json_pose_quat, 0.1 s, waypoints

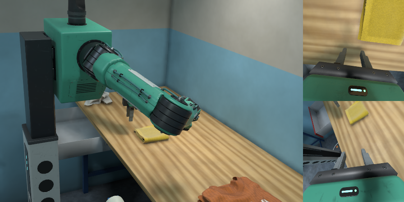R 387 -256 1007, 0 64 -77, 94 -26 -22, 50. L 396 182 886, 0 8 -100, -16 -98 -8, 44. Base. Camera -349 -1418 1696, 45 81 -37, 89 -46 6
{"right": {"position": [0.387, -0.256, 1.007], "rotation": [0.278, -0.772, -0.539, -0.192], "gripper": 0.050}, "left": {"position": [0.396, 0.182, 0.886], "rotation": [0.040, -0.996, 0.081, 0.003], "gripper": 0.044}, "base": [0.000, 0.000, 0.000]}

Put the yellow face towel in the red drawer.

{"right": {"position": [0.387, -0.257, 1.007], "rotation": [0.278, -0.771, -0.541, -0.188]}, "left": {"position": [0.421, 0.137, 0.887], "rotation": [0.055, -0.997, 0.059, -0.001]}, "base": [0.000, 0.000, -0.001]}
